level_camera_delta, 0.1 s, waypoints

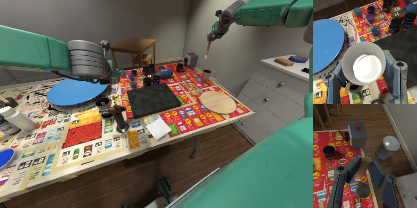R 369 183 816, 5 64 76, 100 0 -6, 17. L -194 234 423, -13 60 79, 99 1 16, 58. Base. Head -29 44. Camera 484, 0 70 71, 100 0 0

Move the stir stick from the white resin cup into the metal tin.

R499500499500500499484 L499500500500500500497 B489476497
